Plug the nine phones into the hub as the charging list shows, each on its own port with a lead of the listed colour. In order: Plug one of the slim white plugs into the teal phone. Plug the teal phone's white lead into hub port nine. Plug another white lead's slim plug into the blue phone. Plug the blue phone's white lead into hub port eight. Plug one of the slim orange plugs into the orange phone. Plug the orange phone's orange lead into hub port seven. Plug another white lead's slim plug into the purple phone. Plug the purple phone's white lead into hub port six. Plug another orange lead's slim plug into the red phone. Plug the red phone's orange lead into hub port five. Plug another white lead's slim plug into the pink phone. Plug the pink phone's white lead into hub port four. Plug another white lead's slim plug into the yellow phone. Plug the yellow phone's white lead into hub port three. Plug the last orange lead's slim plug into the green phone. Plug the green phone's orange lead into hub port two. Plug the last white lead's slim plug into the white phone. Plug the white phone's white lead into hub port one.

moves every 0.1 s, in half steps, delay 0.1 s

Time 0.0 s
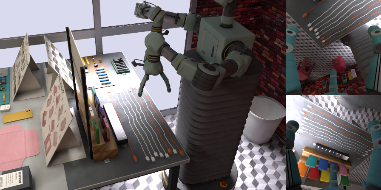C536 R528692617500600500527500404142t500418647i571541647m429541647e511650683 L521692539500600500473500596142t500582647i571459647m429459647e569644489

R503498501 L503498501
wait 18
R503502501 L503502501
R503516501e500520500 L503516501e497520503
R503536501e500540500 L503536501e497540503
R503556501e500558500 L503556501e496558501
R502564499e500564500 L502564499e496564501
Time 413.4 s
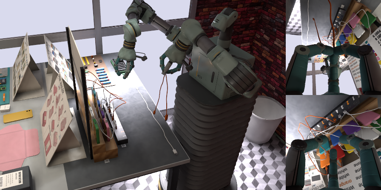C536 R486697574482597483431475432030t500477647i520511646m480511646e504638654 L531664529462591514461499408000t500507633i507496633m493497633e592629465

R571546451495504506500 L417440467500504508500
R582562441494504506500 L417442467500504508500
R583576437492506507500 L422444470500504508500
R576588441492506507500 L431450473500502508500
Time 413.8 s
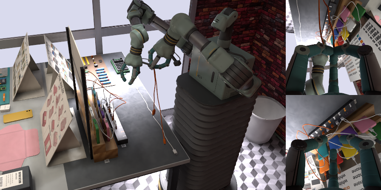C536 R495704567479596481431472434030t500477647i520511646m480511646e503636648 L518655524459590516459498409000t500507633i507496633m493497633e589627469

R561598448492506507500 L445460479500502506500
R547602456492504507500 L462470487
R533598465492504507500 L481482491499500504500
R523588474494502506500
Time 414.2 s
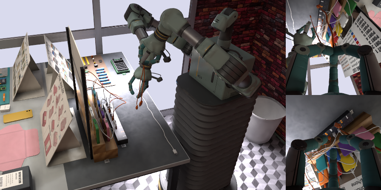C536 R504719558475594478430467437030t500477647i520511646m480511646e499639634 L507648520457589517458497409000t500507633i507496633m493497633e585625474

R516568483495502504500 L500494500
R511548488
hold
R503512497
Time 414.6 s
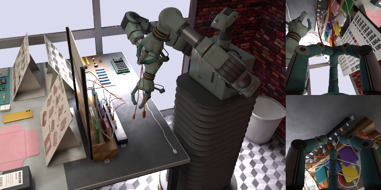C536 R507731555472593476430463439030t500477647i520511646m480511646e495646625 L506647519456588516458496409000t500507633i507496633m493497633e585625474

L503498501
hold
hold
hold
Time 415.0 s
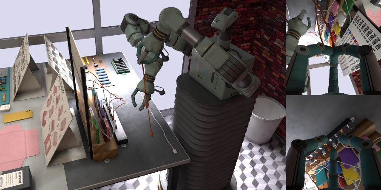C536 R507733554472593476430463439030t500477647i520511646m480511646e494648624 L506647520456588516458496409000t500507633i507496633m493497633e585625474

hold
R501498502
hold
hold
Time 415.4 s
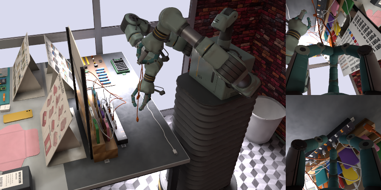C536 R507733554472593476430463439030t500477647i520511646m480511646e494648624 L506647520456588516458496409000t500507633i507496633m493497633e585625474

hold
hold
hold
hold
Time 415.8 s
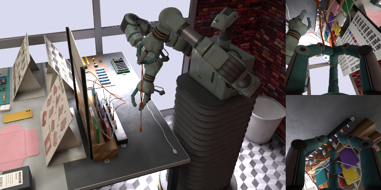C536 R507733554472593476430463439030t500477647i520511646m480511646e494648625 L506647520456588516458496409000t500507633i507496633m493497633e585625474

hold
hold
hold
hold
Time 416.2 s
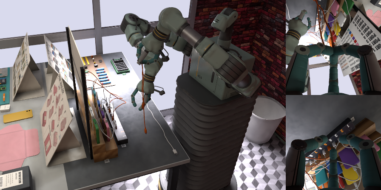C536 R507733554472593476430463439030t500477647i520511646m480511646e494648625 L506647520456588516458496409000t500507633i507496633m493497633e585625474

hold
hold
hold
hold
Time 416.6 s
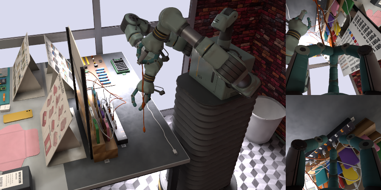C536 R507733554472593476430463439030t500477647i520511646m480511646e494648625 L506647520456588516458496409000t500507633i507496633m493497633e585625474

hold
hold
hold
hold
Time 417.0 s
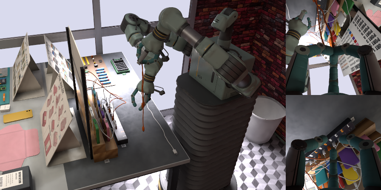C536 R507733554472593476430463439030t500477647i520511646m480511646e494648625 L506647520456588516458496409000t500507633i507496633m493497633e585625474

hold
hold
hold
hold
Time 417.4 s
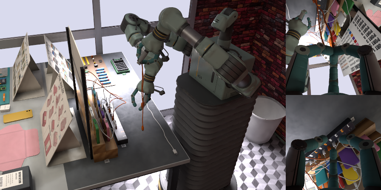C536 R507733554472593476430463439030t500477647i520511646m480511646e494648625 L506647520456588516458496409000t500507633i507496633m493497633e585625474

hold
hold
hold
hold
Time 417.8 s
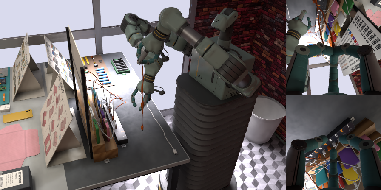C536 R507733554472593476430463439030t500477647i520511646m480511646e494648625 L506647520456588516458496409000t500507633i507496633m493497633e585625474

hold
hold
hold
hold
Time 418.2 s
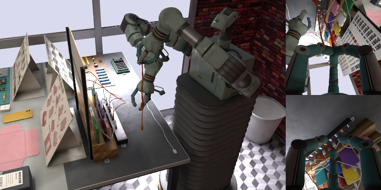C536 R507733554472593476430463439030t500477647i520511646m480511646e494648625 L506647520456588516458496409000t500507633i507496633m493497633e585625474

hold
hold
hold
R506496494
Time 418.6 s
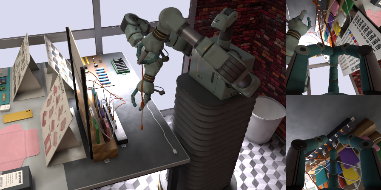C536 R507733554472593476430463439030t500477647i520511646m480511646e494648625 L506647520456588516458496409000t500507633i507496633m493497633e585625474

R510496484
R518494465
R527492446502500499500
R540490419503500497500
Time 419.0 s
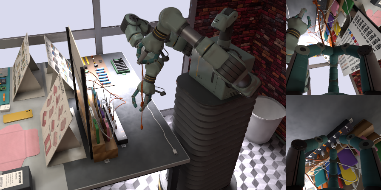C536 R508733551472593476430463439030t500477647i520511646m480511646e495647622 L506647520456588516458496409000t500507633i507496633m493497633e585625474

R548486397e521492385
R552486383503500495500e529494376
R547488381e534500379
R526490396495500504500e527506406
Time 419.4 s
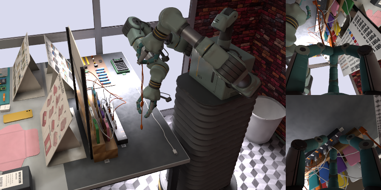C536 R516731533474594478429466439030t500477647i520511646m480511646e499645600 L506647519456588516458496409000t500507633i507496633m493497633e585624474

R503494415487500512500
R481498439481500519500
R467502456479500521500
R468502470483500518500
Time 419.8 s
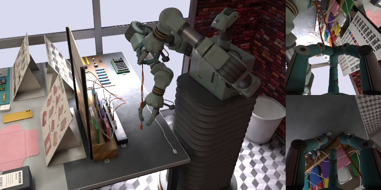C536 R514731520467590471432456442030t500477647i520511646m480511646e502646592 L506647519456588516458496409000t500507633i507496633m493497633e585625474

R477502480485500513500
R488498489
R496498495
hold
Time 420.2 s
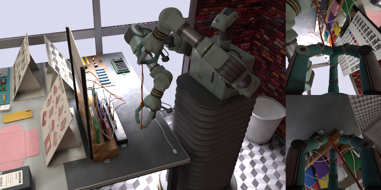C536 R511731518462586466434449444030t500477647i520511646m480511646e501648591 L506647519456588516458496409000t500507633i507496633m493497633e585625474

R501498502
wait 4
R501498504
hold
hold
R497498505
R495498506
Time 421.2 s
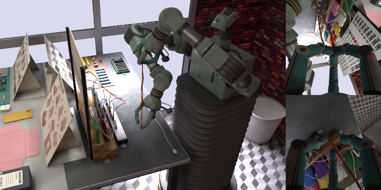C536 R511731518462586465434449445030t500477647i520511646m480511646e501649592 L506647519456588516458496409000t500507633i507496633m493497633e585625474

R492500507
R492500507
hold
R497498503
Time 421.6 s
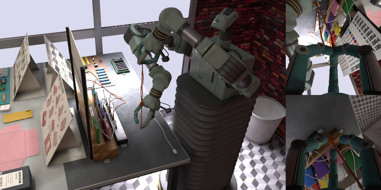C536 R509731518462586465434449445030t500477647i520511646m480511646e500649593 L506647519456588516458496409000t500507633i507496633m493497633e585625474

hold
Rt500504500i497498500m503499500
Rt500505500i496498500m504498500
Rt500505500i496498500
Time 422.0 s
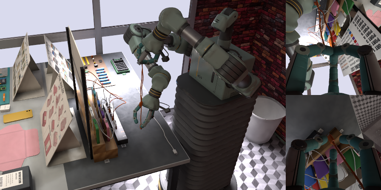C536 R509731518462586465434449445029t500478647i519511646m480511646e500649593 L506647519456588516458496409000t500507633i507496633m493497633e585625474

Rt500505500i496498500m504498500
Rt500505500i496498500m504498500
Rt500505500i496497500m504498500
Rt500505500i496497500m504498500
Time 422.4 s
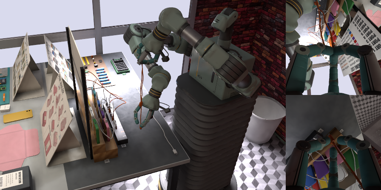C536 R509731518462586465434449445016t500486647i514508647m486509646e500649593 L506647519456588516458496409000t500507633i507496633m493497633e585625474

Rt500505500i496497500m504498500
Rt500505500i495498500m504498500
Rt500505500i495498500m504497500
Rt500505500i495498500m504497500
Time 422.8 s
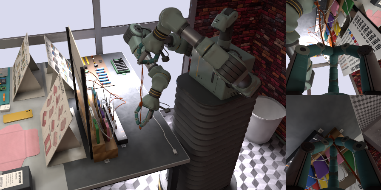C536 R509731518462586465434449445006t500491647i510506647m489507647e500649593 L506647519456588516458496409000t500507633i507496633m493497633e585625474

Rt500502499i497498499m502499499
Rt500506497i492496496m507496496
Ri492495495m508496496
Ri492496496
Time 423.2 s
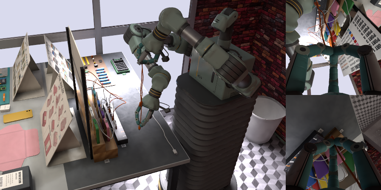C536 R509731518462586465434449445002t500494647i508504647m490505647e500649593 L506647519456588516458496409000t500507633i507496633m493497633e585625474

hold
hold
hold
Rt500507496i489494494m510494494 L502500499501496497500t500491494i489506491m511506491
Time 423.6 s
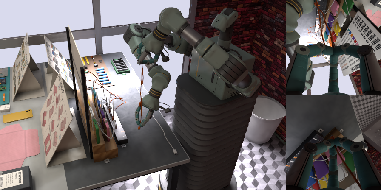C536 R509731518462586465434449445000t500495646i508504647m491505647e500649593 L506647519456588516458496409000t500507633i507496633m493497633e585625474

Rt500508496m511494494 L502506493505492496500t500492494i490506492m511505492
R497492503i489494493 L501514483510482493500i490505493m510505493
R490482503502502499500 L502524472515474489500t500493495i491505493
R478464503503504497500 L500536460521462485500m509505493
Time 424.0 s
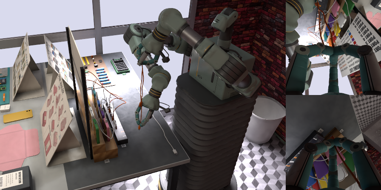C536 R509731519462586465434449445000t500495646i507503647m491504647e500649594 L506649518457589517463500407000t500507634i507496633m493497634e585626473

R466446504505506494500 L501544449526454482500
R449424505506510494500 L501550443529446479500
R433406506508512491500 L501552441532444475500i492505494m509504494
R417392503509514489500 L500554439532442475500t500494495
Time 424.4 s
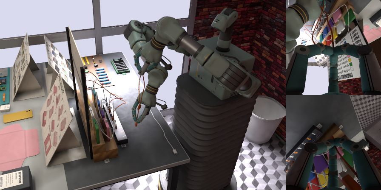C536 R503723519463588469431452446000t500495646i507503647m491504647e501643598 L506656510461590519488516402000t500507634i507496633m493497634e586631468

R403388497510516486500 L502556439532442475500
R390396482510516486500 L501556437532442475500
R381410466510516486500 L502556439532442475500
R381434455509516489500 L501552441531446478500
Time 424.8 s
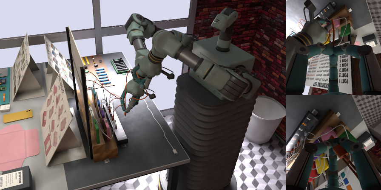C536 R487706518467592478423460450000t500495646i507503647m491504647e503639599 L506665500467591524522533408000t500507634i507496634m493497634e587639462

R388452449509514489500 L501548448527450479500m508504494
R396474448508512491500 L502542451526454482500i492504494
R404496452506510494500 L502538458522458483500
R418522465503508495500 L502530466519466486500
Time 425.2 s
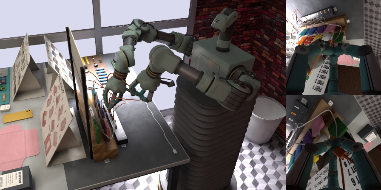C536 R469700509472595485417468453000t500495646i507503647m491504647e506645584 L506673491470591530550542424000t500507634i507496634m493497634e588645458

R436546476 L503522476514474490500
R457554490 L502512487508484493500
R475548499
R489530504
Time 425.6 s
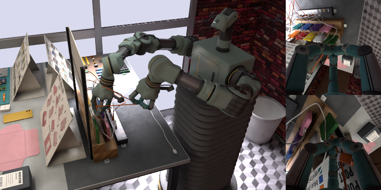C536 R460705504474596487416470455000t500495646i508503647m491504647e507653576 L506677487471590533562544435000t500507634i507496634m493496633e588647456

R495516506
L505496503500500500500
R502502506500502500500
hold
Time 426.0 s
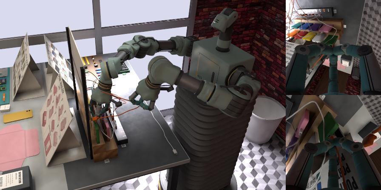C536 R458709504473595487416470455000t500496646i507503647m491504647e507656576 L506677486471590533563544436000t500507634i507496634m493496634e589648456

hold
hold
R504496505
hold
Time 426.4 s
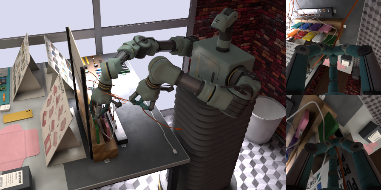C536 R458710504473595487416470456000t500496646i507503647m491504647e507656575 L506677486471590533563544436000t500507634i507496634m493496634e589648456

R504494507 L500498508
hold
R504496507
hold
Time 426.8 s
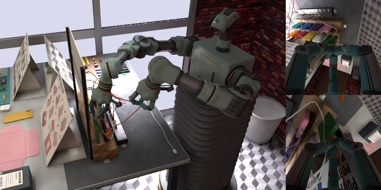C536 R458709505473595487416470456000t500496646i507503647m491504647e507656576 L506677487471590533563544436000t500507634i507496634m493496634e589648456

hold
hold
hold
hold
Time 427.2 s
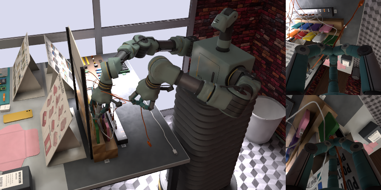C536 R458709505473595487416470456000t500496646i507503647m491504647e506656576 L506677487471590533563544436000t500507634i507496634m493496634e588648456

hold
hold
hold
hold
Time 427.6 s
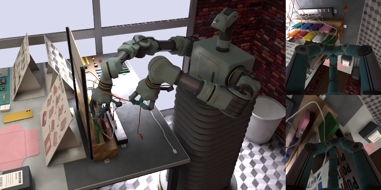C536 R458709505473595487416470456000t500496646i507503647m491504647e506656576 L506677487471590533563544436000t500507634i507496634m493496634e588648456

hold
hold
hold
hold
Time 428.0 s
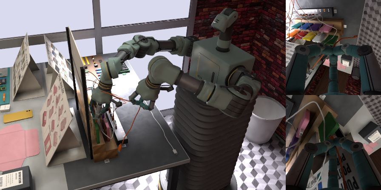C536 R458709505473595487416470456000t500496646i507503647m491504647e506656576 L506677487471590533563544436000t500507634i507496634m493496634e588648456

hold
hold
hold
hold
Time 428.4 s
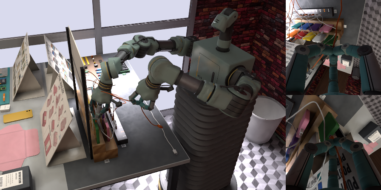C536 R458709505473595487416470456000t500496646i507503647m491504647e506656576 L506677487471590533563544436000t500507634i507496634m493496634e588648456

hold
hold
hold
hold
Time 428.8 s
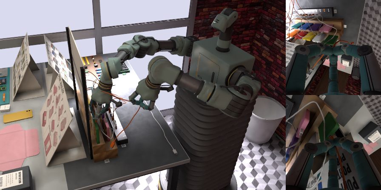C536 R458709505473595487416470456000t500496646i507503647m491504647e506656576 L506677487471590533563544436000t500507634i507496634m493496634e588648456

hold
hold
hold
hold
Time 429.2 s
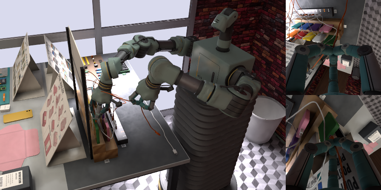C536 R458709505473595487416470456000t500496646i507503647m491504647e506656576 L506677487471590533563544436000t500507634i507496634m493496634e588648456

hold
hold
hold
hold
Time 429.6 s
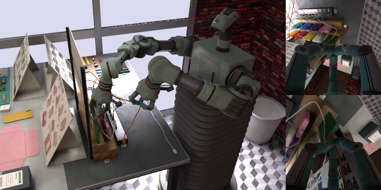C536 R458709505473595487416470456000t500496646i507503647m491504647e506656576 L506677487471590533563544436000t500507634i507496634m493496634e588648456

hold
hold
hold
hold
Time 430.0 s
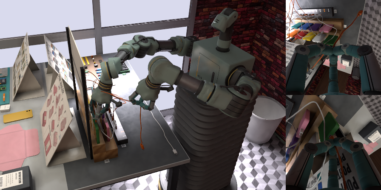C536 R458709505473595487416470456000t500496646i507503647m491504647e506656576 L506677487471590533563544436000t500507634i507496634m493496634e588648456

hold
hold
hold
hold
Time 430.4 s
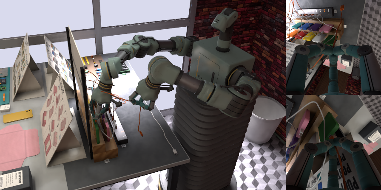C536 R458709505473595487416470456000t500496646i507503647m491504647e506656576 L506677487471590533563544436000t500507634i507496634m493496634e588648456

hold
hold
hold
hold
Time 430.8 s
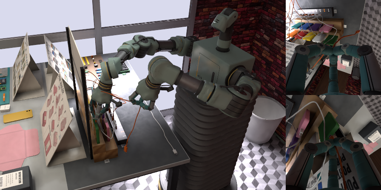C536 R458709505473595487416470456000t500496646i507503647m491504647e506656576 L506677487471590533563544436000t500507634i507496634m493496634e588648456

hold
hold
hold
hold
